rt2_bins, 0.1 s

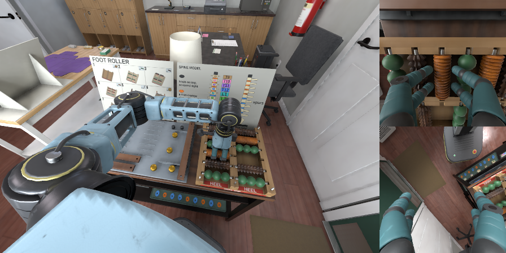R 316 -302 263, 0 0 -100, 16 99 0, 112, tips 19 -66 131, 19 66 131, -19 66 131, -19 -66 131. L 425 105 57, -1 0 -100, 92 40 -1, 34, tips 19 24 131, 19 -26 131, -19 -26 131, -19 25 131. Base. Head 33 49. Camera 119 42 550, 55 36 -75, 55 -84 0

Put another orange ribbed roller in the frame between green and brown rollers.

0 128 128 128 128 128 128 0 128 128 128 128 128 128 128 128 128 128 128 128 124 136 139 128 128 128 173 128 129 128 128 129 128 128 129 128 128 128 128 128 128 128 128 128
